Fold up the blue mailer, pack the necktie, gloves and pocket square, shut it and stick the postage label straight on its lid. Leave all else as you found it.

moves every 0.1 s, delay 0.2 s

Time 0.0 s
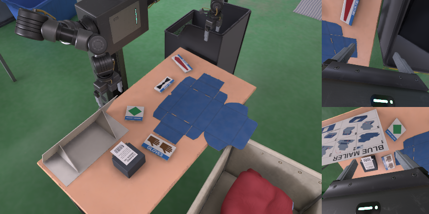C552 R442745453500600500567500575110e384651461 L577766594500600500567500575110e565669648

hold
R500497500 L500497500
R500491500e500491500 L500491500e500491500
R500483500e500482500 L500483500e500483500
R500476500e500477501 L500476500e500477500
R499473501e499476502 L499473501e498476501
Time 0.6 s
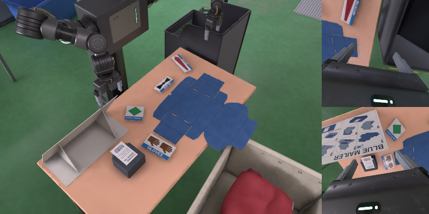C552 R442742452500600500567500575110e383647461 L577762594500600500567500575110e565666649

R500474501e499477502 L500474500e499476501
R500478500e500478500 L500478500e500478500
R500479499e500479500 L500479500e500478500
R500479499e500479500 L500479500e500479500
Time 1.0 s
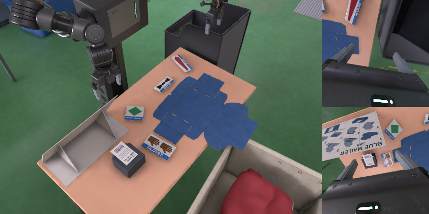C552 R442731453500600500567500575110e383638462 L577752594500600500567500575110e564656649

R500480500e500479499 L500480500e500480500
R500484501e501481497 L500484500e502482499
Re502488496 Le502488499
R500498500
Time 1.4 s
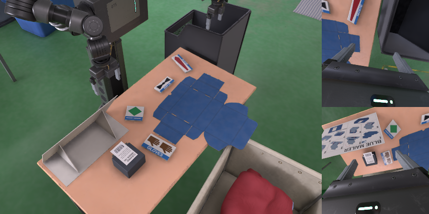C552 R442724453500600500567500575110e383631462 L577745594500600500567500575110e564649649

hold
hold
L499498500
hold
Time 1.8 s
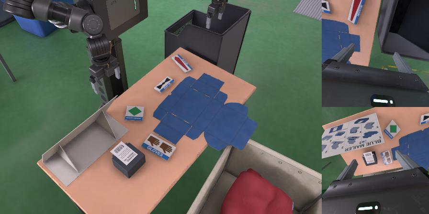C552 R442723453500600500567500575110e384628461 L578744594500600500567500575110e565647648

hold
R500500500 L501500501
L502499503499501500500
L502498506499501501500
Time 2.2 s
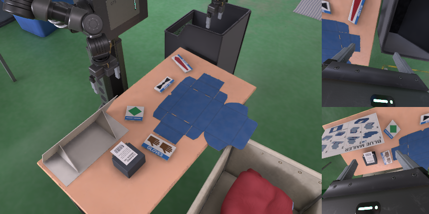C552 R442723453500600500567500575110e384628461 L577744594500600500567500574110e565646648

L501498509498502501500
L502498511498502501500e495499514
L503498513497503501500e493498517
L503498514496504502500e493500520
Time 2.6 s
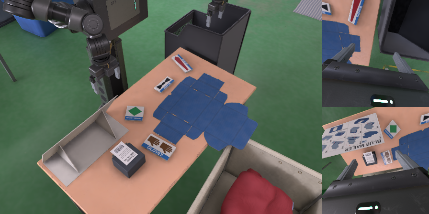C552 R442723453500600500567500575110e384628461 L578743597499600498568502573110e564647652

L501498515495505502500e492503525
L500499516494505503500e491505527
L499501517493506503500e491508528
L499502517492507503500e490510530
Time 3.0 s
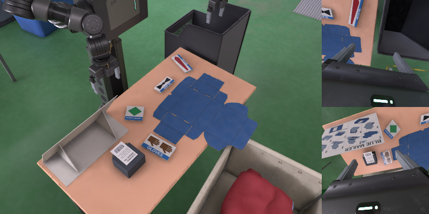C552 R442723453500600500567500575110e384629461 L579742603495599491573510568110e560648663

L496503515491508503500e489512531
L494505512489510503500e489517532
L492507510488511503500e489521532
L491509507486512503500e490525530
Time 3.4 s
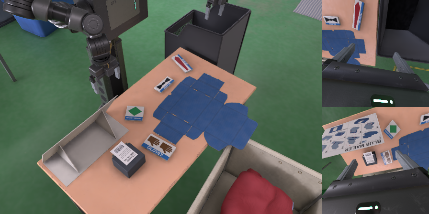C552 R442723453500600500567500575110e384628461 L577744610489597479579522557110e556653676

L489510503485513502500e490528529
L488510499484515501500e492532526
L488510495484515499500e493533522
L490509492484515497500e494532518
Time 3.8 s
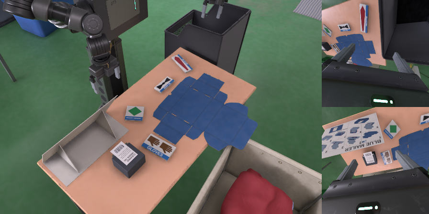C552 R442723453500600500567500575110e383629461 L573748611481590461587534535110e552665688

L492508490485515496500e496532514
L495507490487515494500e498531510
L498506490489514492500e499529507
L501504489491514490500e502527503
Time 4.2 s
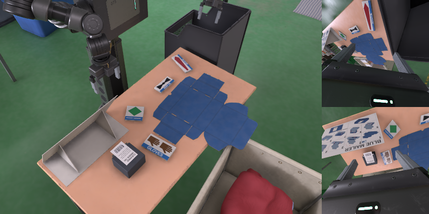C552 R442723453500600500567500575110e384628461 L570751608475582448594533508110e550678694

L503503488492514489500e504526500
L504502487493514489500e506523496
L503502485494515489500
L501501482494516488500
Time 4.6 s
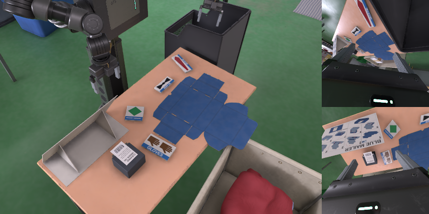C552 R442723453500600500567500575110e384629461 L571753603476578443597519485110e552689694

L499502477494518488500e513521486
L495502472493520489500e516517481
L492501466492523489500e521516474
L487502462493524490500e522514469
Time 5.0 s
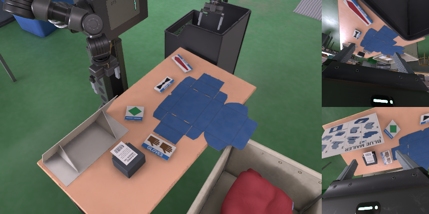C552 R442723453500600500567500575110e384628461 L570753594474577442592501460110e557697688

L483501459493526491500e524512463
L480500458493527490500e524506460
L479499459493528490500e524499457
L479497463494528489500e523491456
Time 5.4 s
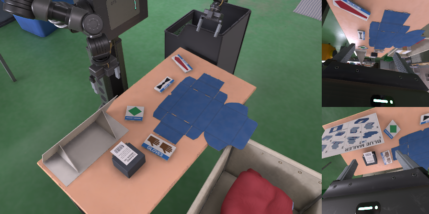C552 R442723453500600500567500575110e384628461 L564754578464575445570483431110e566702674

L480495467495528488500e520485456
L483494471496528487500e516481456
L486494475498527486500e513476455
L490494480499526486500e512472458
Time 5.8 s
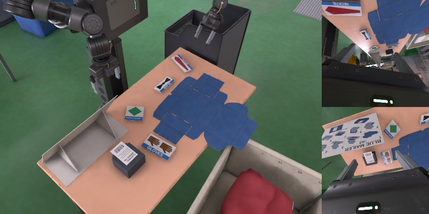C552 R442723453500600500567500575110e383629461 L557753565457578454539470413110e573699660

L494493485500524486500e507466462
L497492489501523486500e504464465
L501491492501522485500e500463467
L505490495502520485500e497462470
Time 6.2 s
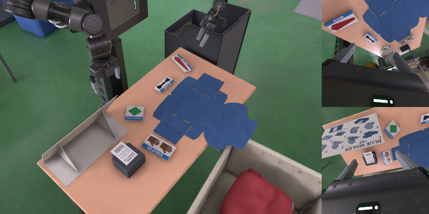C552 R442723453500600500567500575110e384628461 L553750557460587471494466406110e578683639

L508490497503518486500e495462474
L510489500504517486500e492461476
L512488501504515487500e491465479
L513487503504513488500e489466483
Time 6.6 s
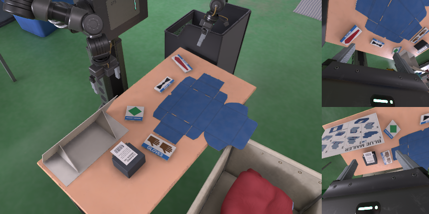C552 R442723453500600500567500575110e384628461 L555746555470594482466472410110e577672630

L514487504504512489500e488468485
L514487504504510489500e488471487
L513487504504509490500e489475489
L512488504504507492500e489477491
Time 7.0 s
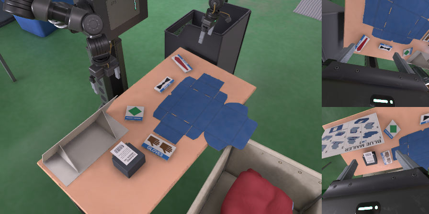C552 R442723453500600500567500575110e384629461 L561741556484598492445484418110e573658623

L511489504503506493500e489479493
L509490504503505494500e491483495
L507492504502504495500e493487496
L506494503502503496500e495491497
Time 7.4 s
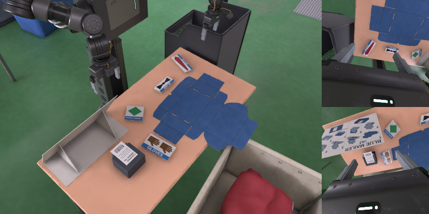C552 R442723453500600500567500575110e384628461 L566736558496600498435496424110e567646619

L504496502e496494498
hold
hold
hold
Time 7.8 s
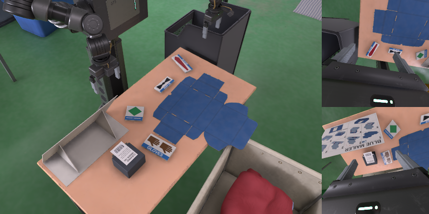C552 R442723453500600500567500575110e384628461 L568734559500600500433500425110e566644618

hold
R498499499
R496498497500500499500
R494496495
R492495493500501498500
R490494492499501498500e484500504
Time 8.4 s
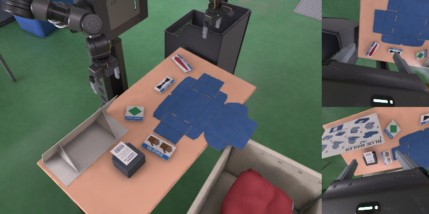C552 R441722452501600500567499575110e381629461 L568734559500600500433500425110e566644618

R488493491499501497500e481500505
R486492490500501496500e477502506
R483492489500501496500e473505505
R481492488500500496500e472507506
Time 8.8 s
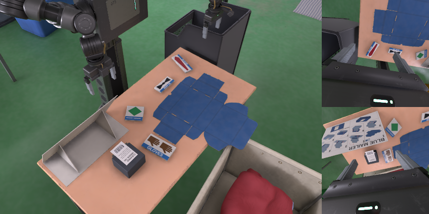C552 R437720449504600499567498574110e376629462 L568734559500600500433500425110e566644618

R480493488500500495500e470508506
R479494489500500494500e467511507
R479495490501499493500e466514507
R479497491502499493500e466518506
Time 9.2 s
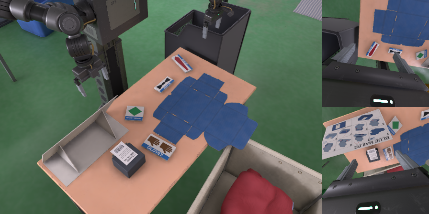C552 R429717444512599500567492573110e361633465 L568734559500600500433500425110e566644618

R480499493502498492500e467521506
R481502494502497491500e466525505
R483505495502495490500
R486507497502494490500
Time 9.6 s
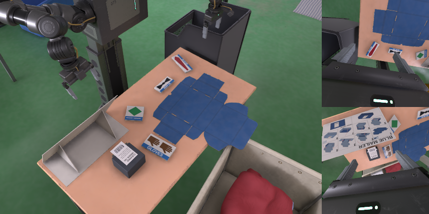C552 R420716440523597502564483575110e346642468 L568734559500600500433500425110e566644618

R490509499503493490500
R494511501503491489500
R499512503502490488500e482540497
R505513504502488488500e487544492
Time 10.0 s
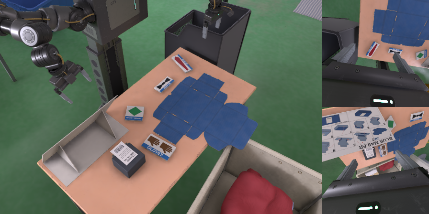C552 R415718439535593508556473579110e338652468 L568734559500600500433500425110e566644618

R510513506502486488500e493543489
R515513507501484487500e499540488
R521511508500483487500e504541485
R525509509499482487500e511538483
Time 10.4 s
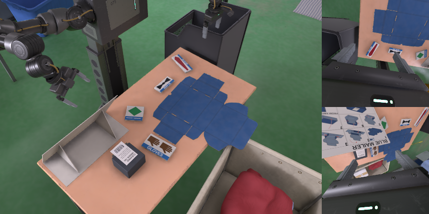C552 R417723441549586518536462585110e332669465 L568734559500600500433500425110e566644618

R529506511498480488500e516534479
R532504512497478488500
R537504514496475487500e529527475
R543506515494472485500e537522473 Le500500500
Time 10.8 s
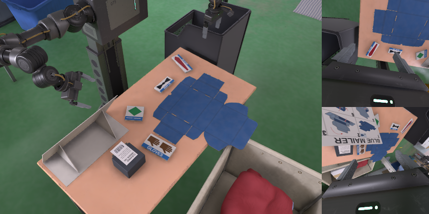C552 R428727445558575533500460591110e338688456 L568734559500600500433500425110e566644618

R550506517491468484500e546516472
R553505519488465483500e553509470
R552504521486464484500e557500473
R549502521484464484500e558492477
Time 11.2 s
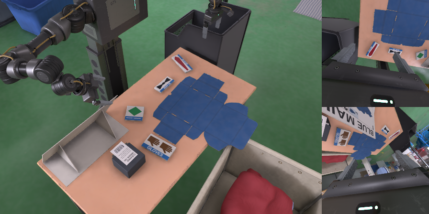C552 R443729450556568548461470587110e351694448 L568734559500600500433500425110e566644618

R545499520483464485500e559483481
R540498518483465487500e559473487
R535497515482467489500e554468491
R530495512482468490500e551463497
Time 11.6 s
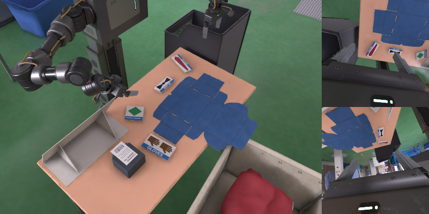C552 R466730459541569560415503553110e381688437 L568734559500600500433500425110e566644618

R526494508481469491500e548461502
R521492503481471493500e543456507
R517490498481473494500e538454512
R514488494481475495500e534453516
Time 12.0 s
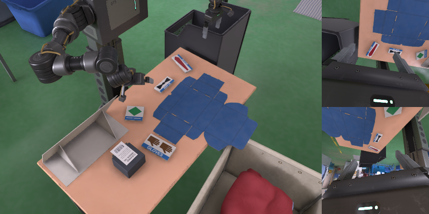C552 R478728464524580556403524507110e401672437 L568734559500600500433500425110e566644618

R511487491482477497500e529456518
R508485488482479498500e526457521
R505483485483480499500e521459523
R503481484484482499500e518462524
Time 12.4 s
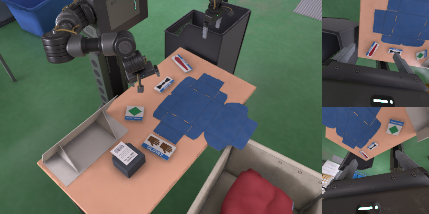C552 R483724462513590542408527471110e411658442 L568734559500600500433500425110e566644618

R502480484485484500500e515465523
R501480484486486501500e512469523
R499480484487488501500e510472522
R498481486488490501500e507476521
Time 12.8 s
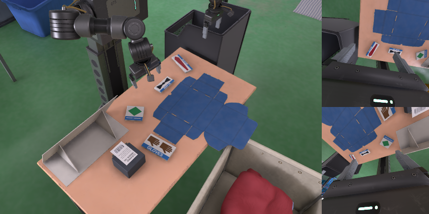C552 R485716454505598521421517441110e420639454 L568734559500600500433500425110e566644618

R498482488490492501500e506480518
R498485490492494502500e505484515
R498487491494495501500e504487512
R499490494495496501500
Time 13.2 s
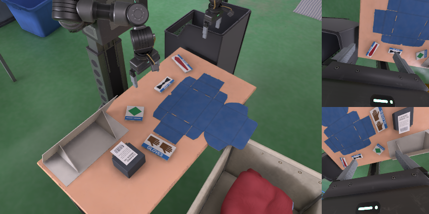C552 R484708449501600506430505429110e422631462 L568734559500600500433500425110e566644618

R499494496
hold
hold
hold
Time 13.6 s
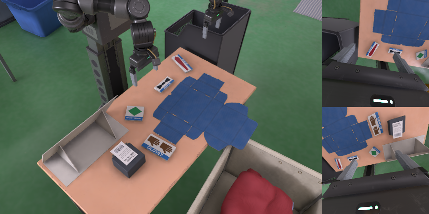C552 R484705447500600500433500426110e423628464 L568734559500600500433500425110e566644618

B501500498
B506500488
B514500471
R500501497 L500500497 B523499453
R499503494 L501501494 B529498440
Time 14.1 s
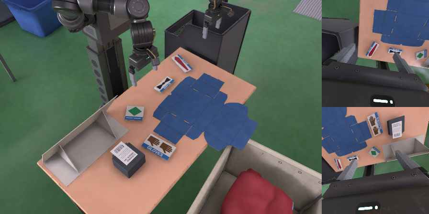C552 R482704445500600500431500427110e420628463 L568734556500600500432500427110e569644611

L500501493 B532498434
B532498435
B529498440
B524499450
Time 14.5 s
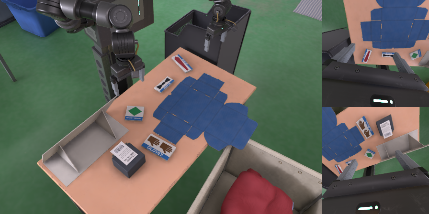C552 R466705430500600500421500438110e409628458 L569734526500600500421500438110e577644585

B516499467
R501498503 B508500485
R503499503 L502500504 B502500504
R502498503 B500500521
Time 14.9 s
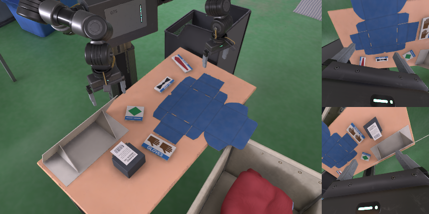C552 R449705418500600501413501451110e397628455 L565734498500600500413500450110e581644555

B499500538
R503499502 L502500502 B499500552
R503500501500499501500 B500500562
L501500501 B501500569
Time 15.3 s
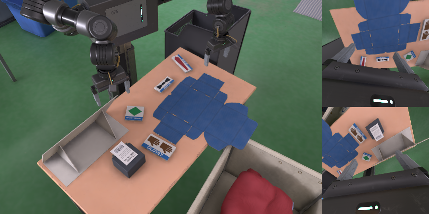C552 R457704419500600500416501446110e403628452 L568734505500600500416500446110e582644562

R501500500 B500500572
B500500571
L499499502 B500500566
B500500557
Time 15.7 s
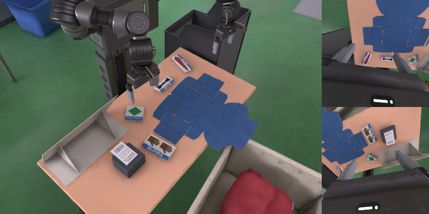C552 R492705426499600500430500429110e435628447 L581734535500600500430500429110e581644597

R499500499500500499500 L499500499 B500500544
B500500529
R498500498 B500500513
R497500498 L498499497
